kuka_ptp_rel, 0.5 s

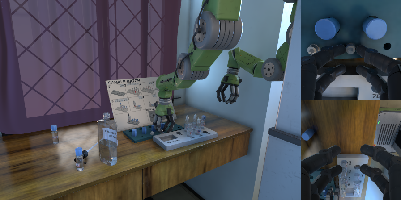R joints 18 -18 44 79 137 140 -72, 418 -260 921, -2 21 -98, -100 -5 1, 30, tips 18 -23 146, 18 23 146, -18 23 147, -18 -23 147. L joints -14 3 35 37 153 90 -103, 498 97 779, 0 0 -100, 0 -100 0, 15, tips 18 15 146, 18 -16 146, -18 -16 147, -18 17 146. Torso joints 834. Base. Camera -347 646 1206, 85 -47 -25, -48 -88 1

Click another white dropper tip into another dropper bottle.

R: GRIP(29.4)
L: PTP_REL {A1 0.02, A2 -0.62, A3 0.97, A4 0.47, A5 -0.42, A6 1.05, A7 -0.44}
L: GRIP(0.0)
L: SET_thumb({thumb_x 0.0, thumb_y -9.8, thumb_z -4.1})
L: SET_index({index_x 0.0, index_y 14.6, index_z -6.2})
L: SET_middle({middle_x 0.0, middle_y 16.0, middle_z -6.3})
L: SET_ring({ring_x 0.0, ring_y -14.1, ring_z -5.3})
